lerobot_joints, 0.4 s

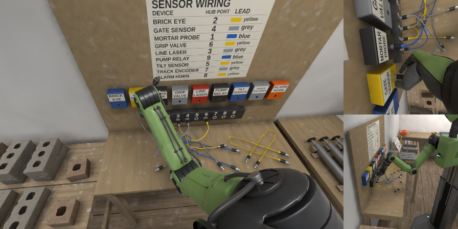R joints 28 6 104 -100 156, 634 -224 1065, 90 17 -39, -30 -40 -87, 15, tips 15 26 124, 15 68 126, 7 44 68, -10 42 60. Torso joints 798. Base. Head -34 46. Camera 117 -46 1554, 58 -39 -72, -56 -83 0
{"j1.pos": 28.2, "j2.pos": 6.1, "j3.pos": 104.4, "j4.pos": -99.6, "j5.pos": 155.5, "grip.pos": 15, "thumb_x.pos": 15.3, "thumb_y.pos": 26.5, "thumb_z.pos": 124.0, "index_x.pos": 15.3, "index_y.pos": 68.2, "index_z.pos": 125.7, "middle_x.pos": 6.5, "middle_y.pos": 44.2, "middle_z.pos": 67.6, "ring_x.pos": -10.0, "ring_y.pos": 42.1, "ring_z.pos": 60.1, "t1.pos": 797.9, "forward.pos": 0.0, "left.pos": 0.0, "turn_left.pos": 0.0, "pan.pos": -34.3, "tilt.pos": 45.8}

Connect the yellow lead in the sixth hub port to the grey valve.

{"j1.pos": 26.7, "j2.pos": 6.6, "j3.pos": 108.7, "j4.pos": -102.7, "j5.pos": 155.5, "grip.pos": 16, "thumb_x.pos": 15.5, "thumb_y.pos": 25.7, "thumb_z.pos": 123.9, "index_x.pos": 14.9, "index_y.pos": 67.8, "index_z.pos": 125.7, "middle_x.pos": 6.6, "middle_y.pos": 44.5, "middle_z.pos": 72.3, "ring_x.pos": -10.0, "ring_y.pos": 40.6, "ring_z.pos": 65.7, "t1.pos": 797.9, "forward.pos": 0.0, "left.pos": 0.0, "turn_left.pos": 0.0, "pan.pos": -34.3, "tilt.pos": 45.8}
